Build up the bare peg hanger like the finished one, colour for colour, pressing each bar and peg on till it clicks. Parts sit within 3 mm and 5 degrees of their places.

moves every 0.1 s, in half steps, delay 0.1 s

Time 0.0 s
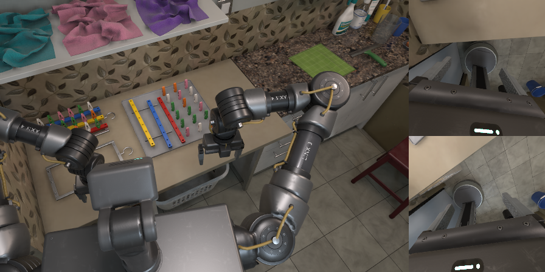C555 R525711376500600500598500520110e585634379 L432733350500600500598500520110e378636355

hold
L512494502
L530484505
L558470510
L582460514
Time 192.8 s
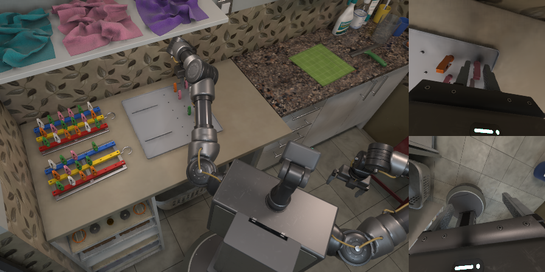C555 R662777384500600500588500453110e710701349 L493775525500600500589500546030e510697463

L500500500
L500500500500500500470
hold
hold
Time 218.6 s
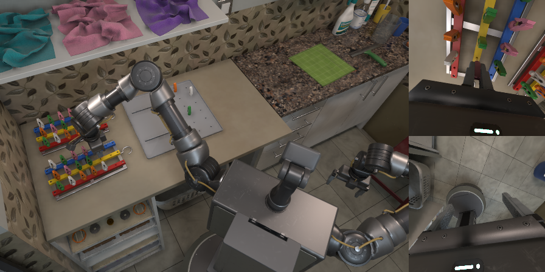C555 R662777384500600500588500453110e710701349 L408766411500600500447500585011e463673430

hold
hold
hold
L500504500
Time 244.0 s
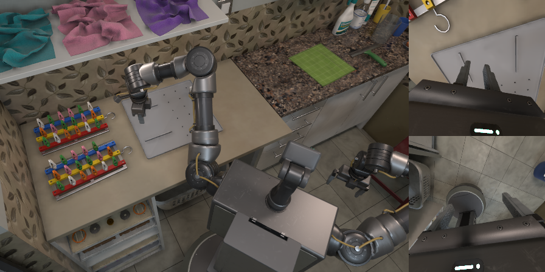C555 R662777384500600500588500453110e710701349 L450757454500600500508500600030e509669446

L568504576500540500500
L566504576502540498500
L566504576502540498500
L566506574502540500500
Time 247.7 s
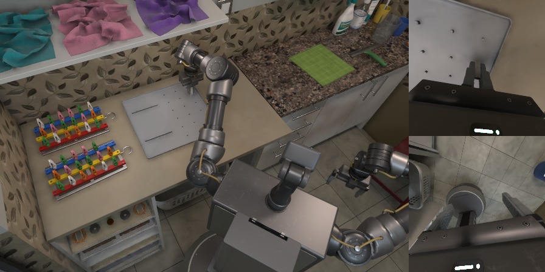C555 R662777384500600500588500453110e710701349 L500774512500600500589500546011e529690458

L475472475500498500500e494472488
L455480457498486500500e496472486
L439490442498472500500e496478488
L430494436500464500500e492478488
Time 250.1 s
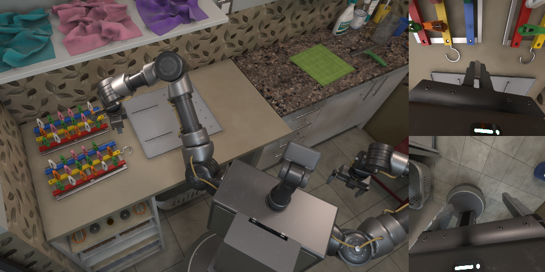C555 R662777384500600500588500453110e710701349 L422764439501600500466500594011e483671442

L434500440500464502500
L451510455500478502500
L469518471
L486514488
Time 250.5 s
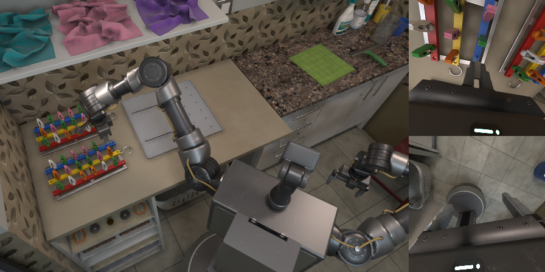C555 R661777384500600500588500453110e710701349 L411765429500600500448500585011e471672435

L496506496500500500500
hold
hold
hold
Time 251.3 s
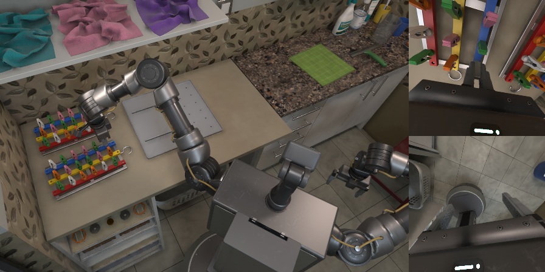C555 R662777384500600500588500453110e710701349 L409768428500600500447500585011e468674435

L500532500e492512504
L500534500
L500528500
L500524500
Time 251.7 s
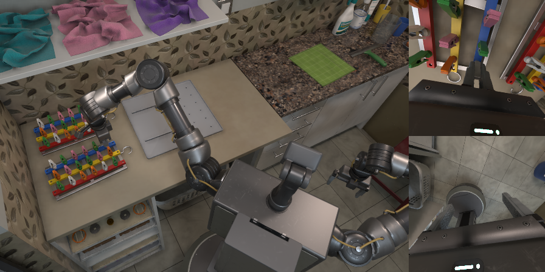C555 R662778384500600500588500453110e710701349 L410770428499600500448499585011e468675436

L500510500
L500498500
L500494500
hold
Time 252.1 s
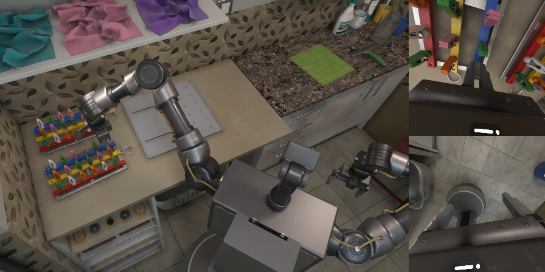C555 R662778384500600500588500453110e710701349 L409770428500600500447500585011e468675435

hold
hold
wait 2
L500500500
L500502500500500500519
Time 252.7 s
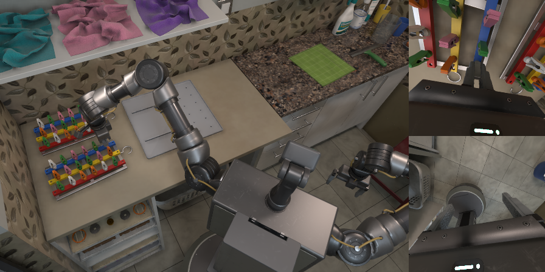C555 R662777384500600500588500453110e710701349 L409770428500600500447500585011e468674435

hold
hold
hold
L500496498
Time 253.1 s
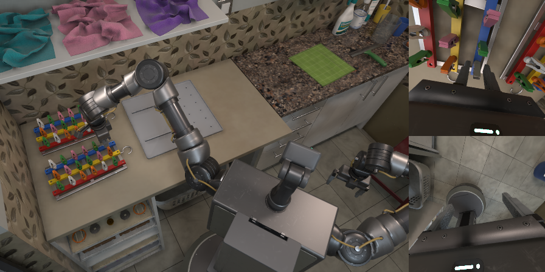C555 R662777384500600500588500453110e710701349 L409770428500600500447500585030e468675435

L502470498
L502440500
L508422502
L518422500500500500540
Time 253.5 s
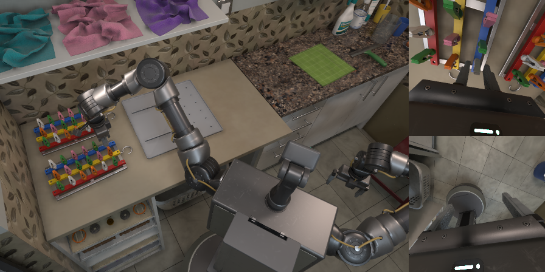C555 R661777384500600500588500453110e710701349 L409765428500600500448500585030e469672434

L546430505500500500540
L576444510500500500540e582458502
L600450511500500500540e602460507
L608450511500500500540e610464505
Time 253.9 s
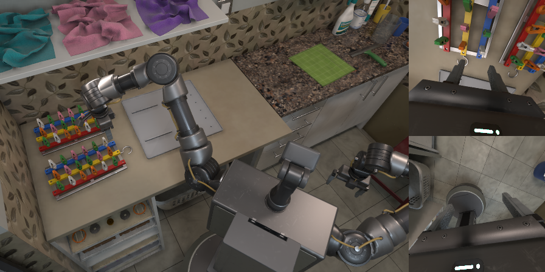C555 R661777384500600500588500453110e710701349 L415752429500600500447500585053e481663432

L608452511500500500540
L600454511
L580464510
L558474506
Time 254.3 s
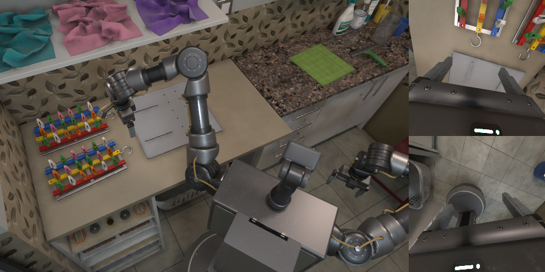C555 R662777384500600500588500453110e710701349 L439741431499600501448499585110e503657433

L532486503
hold
hold
hold
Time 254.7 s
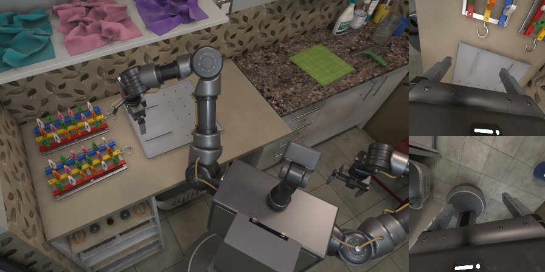C555 R662777384500600500588500453110e710701349 L447737432499600500447499585110e512656432

hold
L500500500
hold
hold
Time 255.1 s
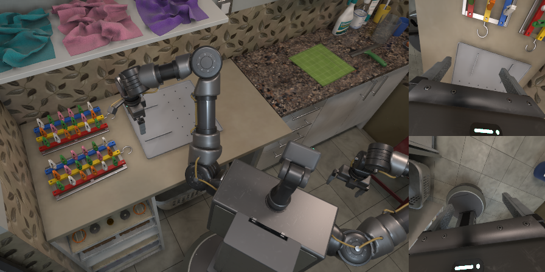C555 R662777384500600500588500453110e710701349 L447737432500600500447500585110e511656432

hold
hold
hold
L500500500
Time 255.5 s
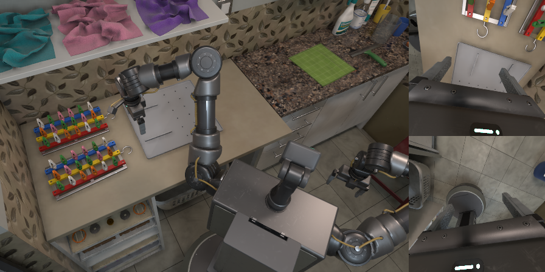C555 R662777384500600500588500453110e710701349 L447737432500600500448500585110e511656432

hold
hold
hold
hold
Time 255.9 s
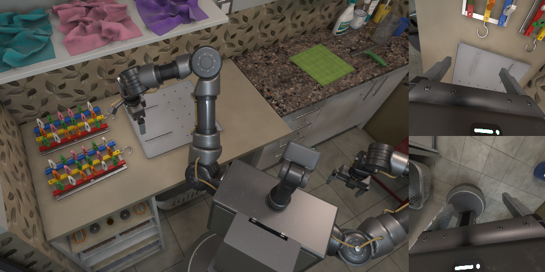C555 R662777384500600500588500453110e710701349 L447737432500600500448499585110e511656432

done
